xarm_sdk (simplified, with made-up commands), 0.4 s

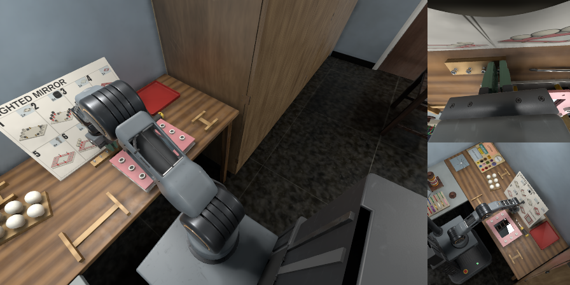R 603 -35 811, -1 0 -100, 9 -100 0, 8. Base. Head -55 53. Camera -17 106 1454, 35 -50 -80, -82 -57 0
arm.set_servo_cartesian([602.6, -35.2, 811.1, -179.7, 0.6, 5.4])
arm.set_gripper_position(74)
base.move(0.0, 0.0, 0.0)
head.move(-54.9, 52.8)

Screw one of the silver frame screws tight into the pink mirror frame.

arm.set_servo_cartesian([601.8, -35.8, 825.0, -179.7, 0.6, 5.9])
arm.set_gripper_position(3)
head.move(-54.8, 52.8)
